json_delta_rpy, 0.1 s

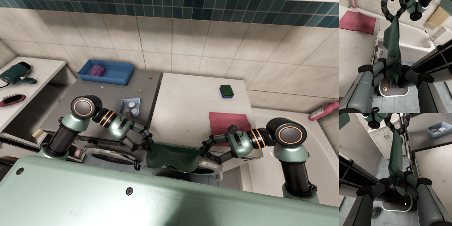R 261 -100 1029, -21 80 -56, 96 6 -28, 0, tips 0 -9 143, 12 8 146, -12 8 144. L 260 115 1029, -21 -79 -57, -96 5 28, 0, tips 0 7 142, 12 -9 146, -12 -8 144. Base. Head 9 57. Camera 119 10 1482, 53 8 -84, 15 -99 0

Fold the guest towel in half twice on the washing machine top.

{"right": {"position": {"x": 0.7, "y": 0.5, "z": -16.1}, "rotation": {"roll": -0.6, "pitch": -0.3, "yaw": -0.1}, "middle": {"middle_x": 0.0, "middle_y": -1.3, "middle_z": -0.2}}, "left": {"position": {"x": 0.5, "y": 0.2, "z": -16.0}, "rotation": {"roll": 0.7, "pitch": -0.4, "yaw": 0.1}}}
